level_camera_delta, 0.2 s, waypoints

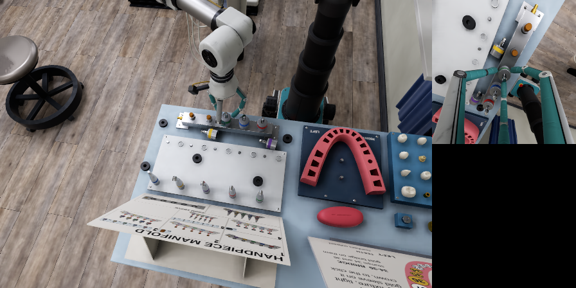R -31 803 502, 0 100 0, 27 0 96, 36, tips 0 -24 200, 21 12 200, -21 12 199. Base. Camera 868, -7 89 45, 100 8 0

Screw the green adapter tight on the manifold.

R501502500500441500494t500504500i496498500m503498500 B500500500
